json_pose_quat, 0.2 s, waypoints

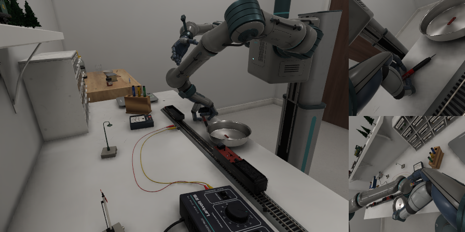R 455 3 282, -31 93 -20, 85 17 -50, 93, tips 15 -10 122, 21 103 119, 4 105 123, -13 105 119, -28 101 98. L 392 136 -3, -1 0 -100, 100 2 -1, 8, tips 18 -28 104, 18 -67 105, 6 -36 87, -8 -31 78, -18 -32 70. Camera 523 945 364, 0 -92 -38, -100 3 -5
{"right": {"position": [0.455, 0.003, 0.282], "rotation": [0.593, -0.604, -0.485, -0.219], "gripper": 0.093, "thumb": [0.015, -0.010, 0.122], "index": [0.021, 0.103, 0.119], "middle": [0.004, 0.105, 0.123], "ring": [-0.013, 0.105, 0.119], "little": [-0.028, 0.101, 0.098]}, "left": {"position": [0.392, 0.136, -0.003], "rotation": [0.002, -0.699, -0.715, 0.002], "gripper": 0.008, "thumb": [0.018, -0.028, 0.104], "index": [0.018, -0.067, 0.105], "middle": [0.006, -0.036, 0.087], "ring": [-0.008, -0.031, 0.078], "little": [-0.018, -0.032, 0.070]}}

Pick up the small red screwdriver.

{"left": {"rotation": [0.001, -0.699, -0.715, 0.002], "thumb": [0.018, -0.028, 0.105], "index": [0.017, -0.068, 0.106], "ring": [-0.008, -0.031, 0.077], "little": [-0.017, -0.032, 0.070]}}
